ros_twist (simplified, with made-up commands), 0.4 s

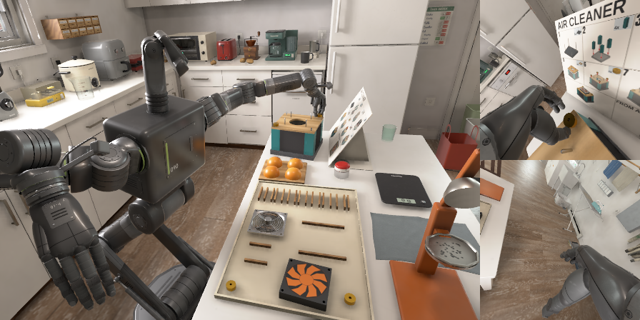R 274 -455 1068, 0 0 -100, 94 -35 0, 96, tips 15 -12 123, 21 106 124, 4 106 125, -13 107 122, -28 104 102. L 315 826 921, 1 0 -100, -20 -98 0, 35, tips 15 -20 125, 23 -70 126, 6 -70 126, -10 -41 64, -22 -40 57. Base. Camera 676 -637 1452, -44 76 -47, 88 47 -6

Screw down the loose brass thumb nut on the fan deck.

right_twist: {linear: {x: -0.001, y: 0.000, z: 0.000}, angular: {x: 0.00, y: 0.00, z: 0.00}}
right_gripper: {position: 0.096}
right_thumb: {thumb_x: 0.000, thumb_y: 0.000, thumb_z: 0.000}
right_index: {index_x: 0.000, index_y: 0.000, index_z: 0.000}
right_middle: {middle_x: 0.000, middle_y: 0.000, middle_z: 0.000}
right_ring: {ring_x: 0.000, ring_y: 0.000, ring_z: 0.000}
right_little: {little_x: 0.000, little_y: 0.000, little_z: 0.000}
left_twist: {linear: {x: 0.053, y: 0.042, z: 0.000}, angular: {x: 0.00, y: 0.00, z: 0.00}}
left_gripper: {position: 0.030}
left_thumb: {thumb_x: 0.002, thumb_y: -0.003, thumb_z: -0.001}
left_index: {index_x: 0.000, index_y: 0.000, index_z: 0.000}
left_middle: {middle_x: 0.000, middle_y: 0.000, middle_z: 0.000}
left_ring: {ring_x: 0.000, ring_y: 0.000, ring_z: 0.003}
left_little: {little_x: -0.002, little_y: 0.000, little_z: 0.003}
cmd_vel: {linear: {x: 0.000, y: 0.000}, angular: {z: 0.002}}
